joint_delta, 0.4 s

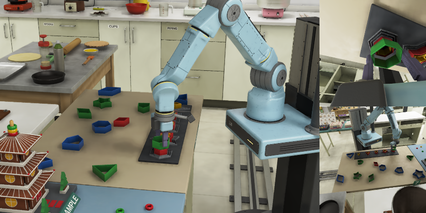R joints -28 41 -12 107 5 39 -10, 531 168 866, 0 0 -100, 11 -99 0, 56. Torso joints 511. Base. Camera 919 1495 1527, -25 -90 -36, -96 27 0

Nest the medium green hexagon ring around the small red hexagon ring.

R505515506504510478501495 B500500500
